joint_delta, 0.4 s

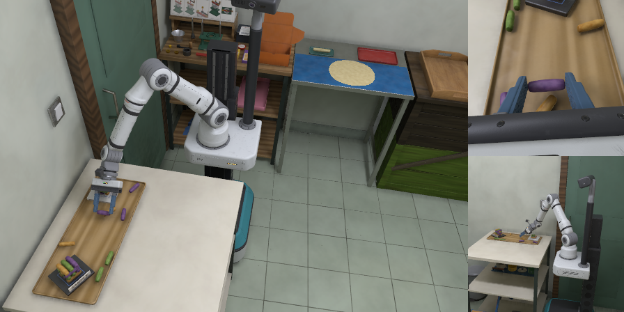R joints 44 36 112 -78 -35 -138, 590 -336 886, 77 4 -63, 5 -100 1, 52. Torso joints 450. Base. Camera 1472 268 2180, -70 -8 -71, -16 99 5

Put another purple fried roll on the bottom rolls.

R587422569434460491499 B500500500
